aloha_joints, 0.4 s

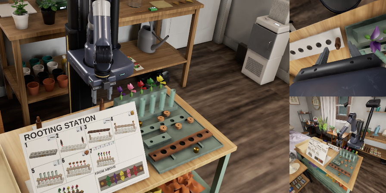R joints 23 30 104 0 46 -23, 407 -149 104, 0 -1 -100, -1 100 -1, 62. Torso joints 477. Base. Camera 1536 -715 1019, -67 47 -58, 53 85 8
[0.403, 0.521, 1.819, -0.009, 0.796, -0.408, 0.56, 0.477, 0.000, 0.000, 0.000]

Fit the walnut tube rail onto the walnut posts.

[0.353, 0.449, 1.734, -0.009, 0.952, -0.317, 0.56, 0.477, 0.000, 0.000, 0.000]
